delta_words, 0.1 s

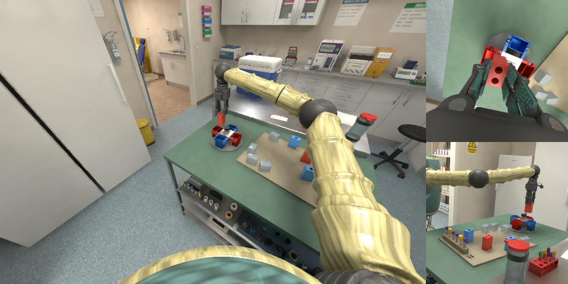R 55 424 807, 1 100 -1, 87 -1 -49, 32. Base. Head -12 40. Camera 638, 0 64 77, 100 0 0

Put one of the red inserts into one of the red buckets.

R left 19 down 5 away 6 cw 3 close 16 B500500500 E501500
